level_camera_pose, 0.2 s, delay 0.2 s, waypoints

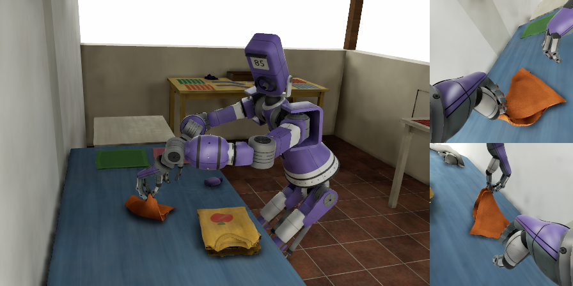R -146 668 1463, -2 100 -2, -76 -3 -65, 30, tips 15 25 124, 21 69 126, 4 69 125, -12 70 122. L -200 637 1251, 0 100 0, 91 0 -41, 0, tips 15 -43 122, 21 -57 125, 4 -59 125, -12 -54 122. Base. Camera 1560, 1 32 95, 100 -5 0
R464667616498600498424497435030t500500500i500500500m500500500r500500500 L450659563500600500591500459000t500500500i500500500m500500500r500500500 B500500500

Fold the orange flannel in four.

R464667614497600498425497434030 L450659563501600500591499458000t502480490i499513494m500507496
